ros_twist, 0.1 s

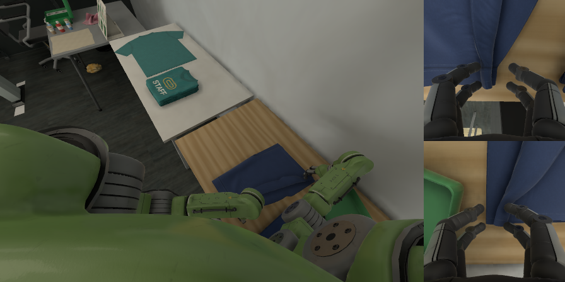R 405 -452 37, 0 0 -100, 67 74 0, 32, tips 18 -24 147, 18 24 147, -18 24 147, -18 -24 147. L 169 -94 36, 0 0 -100, -68 -74 0, 45, tips 18 30 147, 18 -30 147, -18 -30 147, -18 30 147. Base. Camera 95 15 791, 46 12 -88, 26 -97 0

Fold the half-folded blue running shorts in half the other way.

right_twist: {linear: {x: -0.006, y: -0.007, z: 0.000}, angular: {x: 0.00, y: 0.00, z: 0.00}}
right_gripper: {position: 0.032}
right_thumb: {thumb_x: 0.000, thumb_y: 0.000, thumb_z: 0.000}
right_index: {index_x: 0.000, index_y: 0.000, index_z: 0.000}
right_middle: {middle_x: 0.000, middle_y: 0.000, middle_z: 0.000}
right_ring: {ring_x: 0.000, ring_y: 0.000, ring_z: 0.000}
left_twist: {linear: {x: -0.012, y: -0.019, z: -0.002}, angular: {x: 0.01, y: 0.01, z: -0.04}}
left_gripper: {position: 0.045}
left_thumb: {thumb_x: 0.000, thumb_y: 0.000, thumb_z: 0.000}
left_index: {index_x: 0.000, index_y: 0.000, index_z: 0.000}
left_middle: {middle_x: 0.000, middle_y: 0.000, middle_z: 0.000}
left_ring: {ring_x: 0.000, ring_y: 0.000, ring_z: 0.000}
cmd_vel: {linear: {x: 0.000, y: 0.000}, angular: {z: 0.00}}
